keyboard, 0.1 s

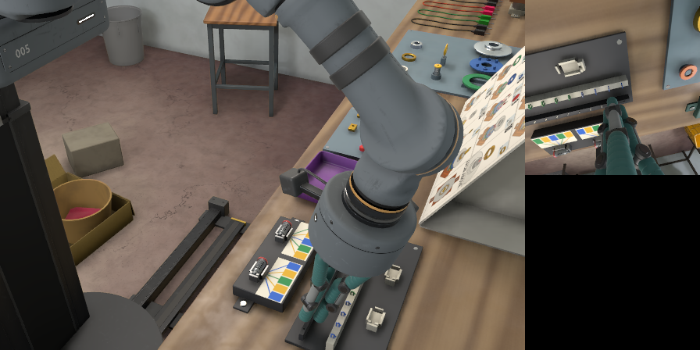R 61 555 464, -24 96 12, 6 14 -99, 6. Camera 1391, 0 60 80, 100 1 0

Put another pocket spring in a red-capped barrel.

> d1 f3 z2
